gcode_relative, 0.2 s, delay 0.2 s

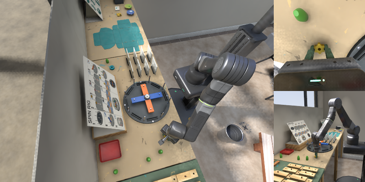R 443 338 15, 0 0 -100, 41 -91 0, 35. Base. Camera 692 405 917, -17 -45 -88, -95 31 2

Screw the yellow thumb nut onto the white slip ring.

G91 G1 X1.2 Y-13.2 Z37.3 A0.0 B0.0 C3.3 S23.4
